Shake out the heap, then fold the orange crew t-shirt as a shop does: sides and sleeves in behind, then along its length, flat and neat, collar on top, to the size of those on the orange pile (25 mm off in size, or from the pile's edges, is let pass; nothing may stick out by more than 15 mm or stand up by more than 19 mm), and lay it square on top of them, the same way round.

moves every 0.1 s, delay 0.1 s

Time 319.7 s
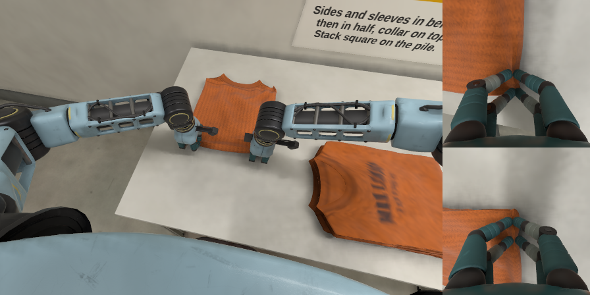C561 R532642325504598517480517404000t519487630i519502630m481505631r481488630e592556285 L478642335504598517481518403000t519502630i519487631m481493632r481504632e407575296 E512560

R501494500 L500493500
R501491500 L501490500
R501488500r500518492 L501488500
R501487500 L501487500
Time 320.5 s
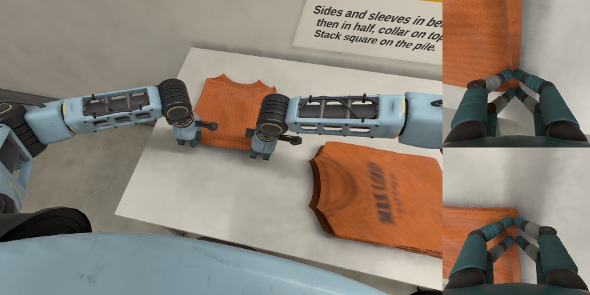C561 R532637325504598517480517404000t518487630i519502630m481505631r481488630e593553284 L478636335504598517481517403000t519502630i519488630m481493632r481504632e406574296 E512560

hold
hold
R501494501 L501494500500501501500
R501488502499500500500 L501488502499501501500
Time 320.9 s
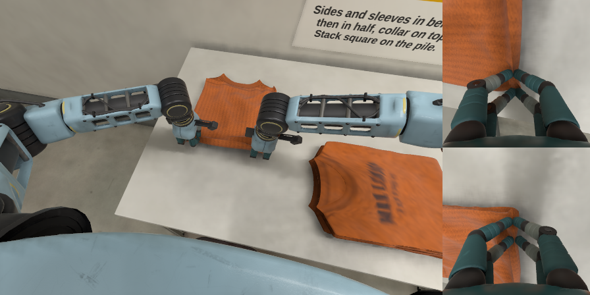C561 R532636325504599517480517404000t518487630i519502630m481505631r481488630e593553284 L478636335504598517481517403000t519502630i519488630m481493632r481504632e406573296 E512560

R502479505498500501500 L502479505498501501500
R502473507497500501500 L502473508497500501500
R502469508497500501500 L503469509497500501500
R502467508497500501500 L503467509497500501500
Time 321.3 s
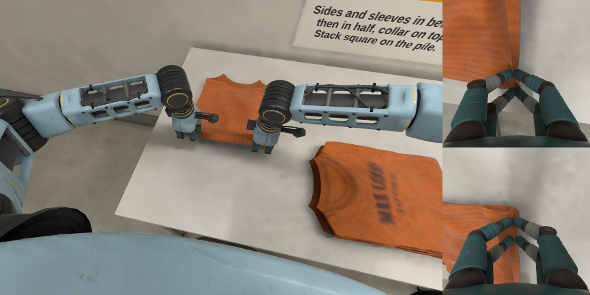C561 R533630327503599515480515403000t518487630i519502630m481505631r481488630e594550284 L479629337503599515480515403000t519502630i519488630m481493632r481504632e407572298 E512560

R502466507497500501500 L502467508497500501500
R502466506497500501500 L502467507497500501500
R502466506496500501500e499484500 L502466507496500501500
R502466505496500500500 L502466506496500501500
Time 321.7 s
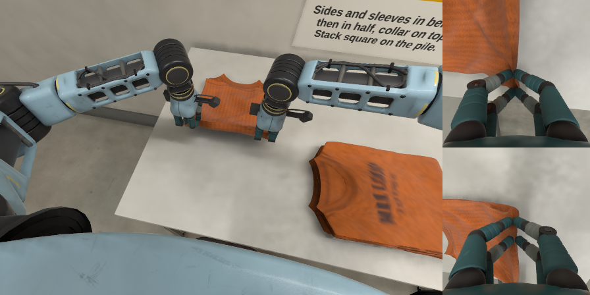C561 R533619329502599511480511403000t518487630i519502630m481505631r481488630e595546283 L479618340502599511480511403000t519502630i519488630m481493632r481504632e409569301 E512560

R501466505496500500500 L502466506496500501500
R501466504496500501500 L502467505496500501500
R501466504496500501500 L501466504496500501500e509484510
R502465504496500501500 L501466504496500501500e508484509
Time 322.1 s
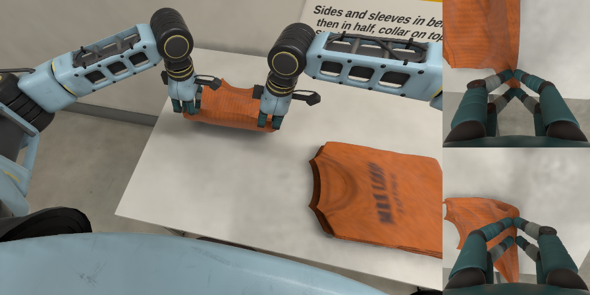C561 R533608331501600506480507402000t518487630i519502630m481505631r481488630e594541283 L480607342501600506480506402000t519502630i519488630m481493632r481504632e412565303 E512560

R501466503496500501500 L501465503496500501500
R501466502496500501500 L501466503496500501500e510483509
R501471502 L501471502497500501500e507483507
R501477501497500500500 L501477501498500501500e506483506
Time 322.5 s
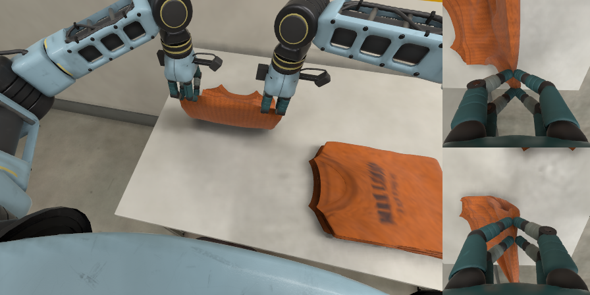C561 R534596333500600502480502402000t518487630i519502630m481505631r481488630e593537283 L480596343500600502480502402000t519502630i519488630m481493632r481504632e414560306 E512560

R501486500 L501486500
hold
hold
hold
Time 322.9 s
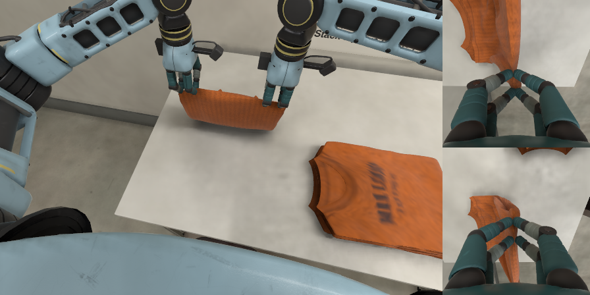C561 R534592333500600500480500402000t518487630i519502630m481505631r481488630e592535283 L480592344500600500480500402000t519502630i519488630m481493632r481504632e416555308 E512560

L500499499
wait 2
R500498499 L500498499
R500494499e499494500 L500494499e501495501
R500488499e499487500 L500488499e501488501
R500481498e500481500 L500480498e501482501
R500474498e500477500 L500474498e502477501
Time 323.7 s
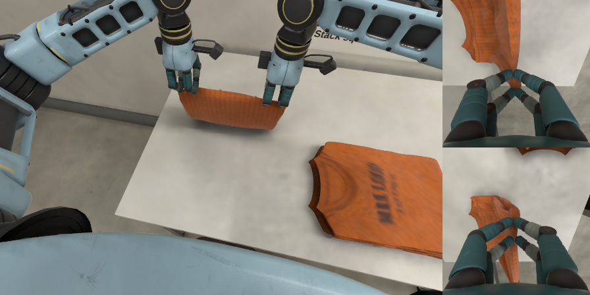C561 R534591333500600500480500402000t518487630i519502630m481505631r481488630e592534283 L480591344499600500479500402000t519502630i519488630m481493632r481504632e416555308 E512560

R500469498e500474500 L501469498e502474501
R501468498e499472500 L501469499e502472501
R501472499e499474500 L501472499e502473501
R501474499e499476500 L500473499e501475501
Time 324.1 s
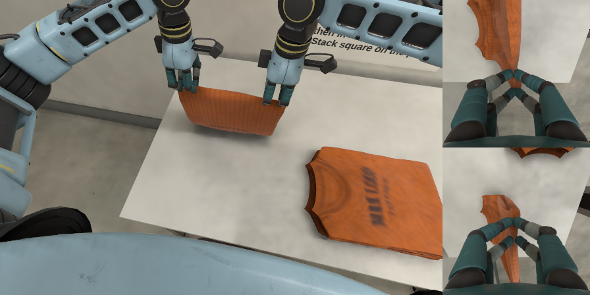C561 R534590333500600500480500402000t518487630i519502630m481505631r481488630e592534283 L480590344499600500480500402000t519502630i519488630m481493632r481504632e416555308 E512560

R500477499e499479501 L500476499e501478501
R500476499e499479501 L500477499e501478500
R500475498e500476501 L500476498e501476500
R500473498e500473501 L500473498e501473500
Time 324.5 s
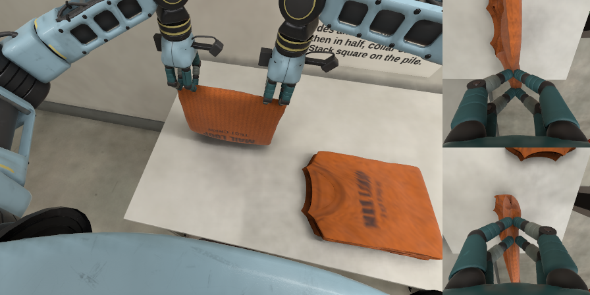C561 R534590333500600500480500402000t518487630i519502630m481505631r481488630e592534283 L480589344499600500480500402000t519502630i519488630m481493632r481504632e416554308 E512560

R500472498e500472500 L500471498e501471500
R500470499e499471500 L501469498e502470501
R500471499e499473500 L501471499e502472501
R501472499e499474500 L501472499e502474501
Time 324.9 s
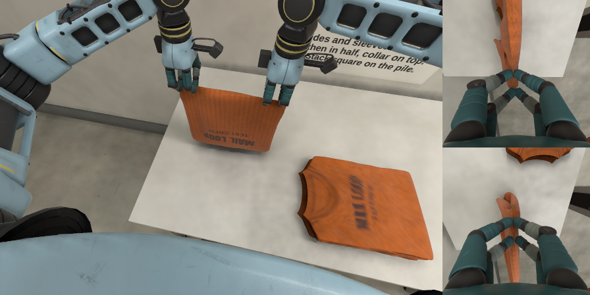C561 R534590333500600500480500402000t518487630i519502630m481505631r481488630e592534283 L480590344499600500480500402000t519502630i519488630m481493632r481504632e416555308 E512560

R501475498e500477500 L500475499e501476500
R501475498e500476500 L500475498e501476500
R500475498e500476501 L500475498e501475500
R500472499e499473501 L500472498e501473500
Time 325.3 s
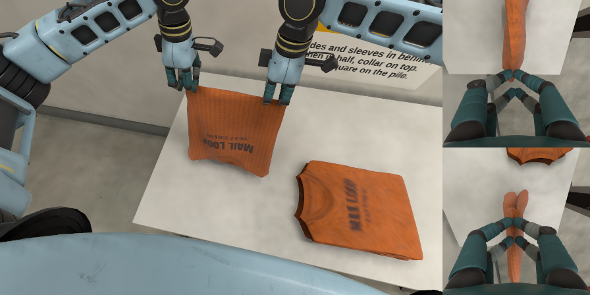C561 R534590333500600500480500402000t518487630i519502630m481505631r481488630e592534283 L480590344499600500480500402000t519502630i519488630m481493632r481504632e416555308 E512560

R500472499e499473501 L500472499e501472500
R500476499e499473501 L500476499e501473500
R500482498e500480501 L500482499e501480501
Re500488500 Le500487500
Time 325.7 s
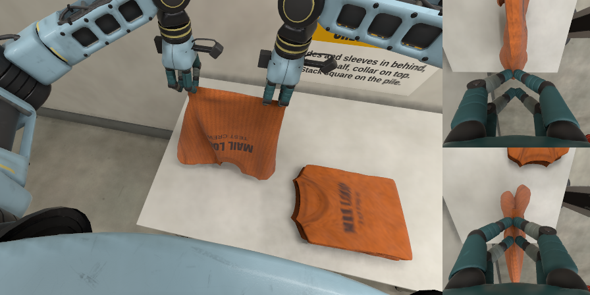C561 R534591333500600500480500402000t518487630i519502630m481505631r481488630e592535283 L480591344500600500480500402000t519502630i519488630m481493632r481504632e416555308 E512560

R501495498 L500495498
hold
hold
hold
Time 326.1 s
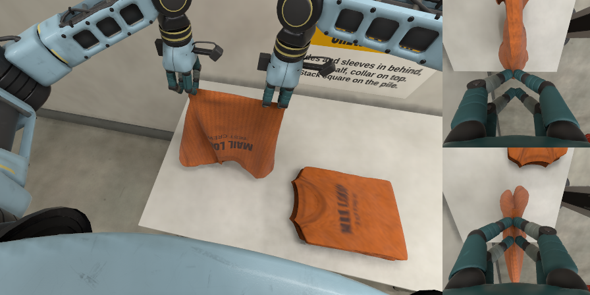C561 R534592333500600500480500402000t518487630i519502630m481505631r481488630e592535283 L480592344500600500480500402000t519502630i519488630m481493632r481504632e415555307 E512560

hold
hold
hold
hold
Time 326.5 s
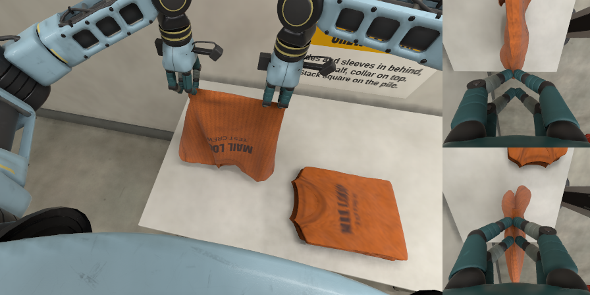C561 R534592333500600500480500402000t518487630i519502630m481505631r481488630e592535283 L480592344500600500480500402000t519502630i519488630m481493632r481504632e415555307 E512560

hold
hold
hold
hold
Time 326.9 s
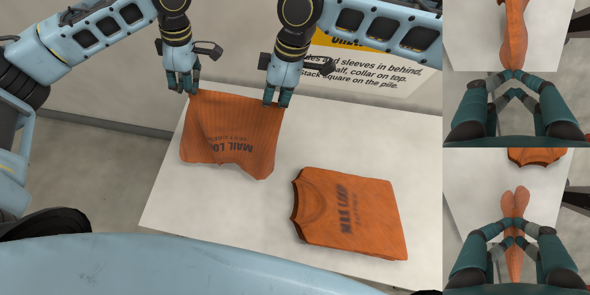C561 R534592333500600500480500402000t518487630i519502630m481505631r481488630e592535283 L480592344499600500480500402000t519502630i519488630m481493632r481504632e415555307 E512560

hold
hold
hold
hold
